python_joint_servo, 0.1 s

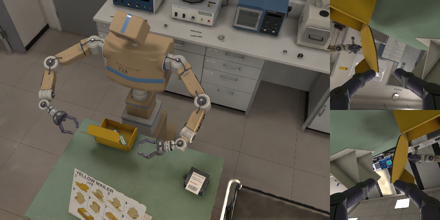R joints 76 50 -100 70 3 50 6, 540 -208 1021, 30 93 -21, -85 36 39, 30, tips 0 -23 146, 0 23 146. L joints 76 51 -101 68 4 51 6, 541 217 1021, 31 -93 -21, 85 36 -38, 30, tips 0 24 146, 0 -23 147. Torso joints 522. Base. Camera 1314 605 2506, -58 -18 -79, -31 95 1
right.servo_j([1.328, 0.878, -1.750, 1.214, 0.050, 0.874, 0.108])
right.gripper.move(0.030)
right.move_thumb(0.000, -0.023, 0.146)
right.move_index(0.000, 0.023, 0.146)
left.servo_j([1.326, 0.883, -1.756, 1.191, 0.067, 0.898, 0.108])
left.gripper.move(0.030)
left.move_thumb(0.000, 0.024, 0.146)
left.move_index(0.000, -0.023, 0.147)
torso.move(0.522)
base.move(0.000, 0.000, 0.000)

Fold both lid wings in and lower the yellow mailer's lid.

right.servo_j([1.326, 0.871, -1.743, 1.280, 0.042, 0.791, 0.115])
right.gripper.move(0.021)
right.move_thumb(0.000, -0.018, 0.146)
right.move_index(0.000, 0.018, 0.146)
left.servo_j([1.327, 0.859, -1.749, 1.229, 0.057, 0.839, 0.116])
left.gripper.move(0.021)
left.move_thumb(0.000, 0.019, 0.146)
left.move_index(0.000, -0.018, 0.147)
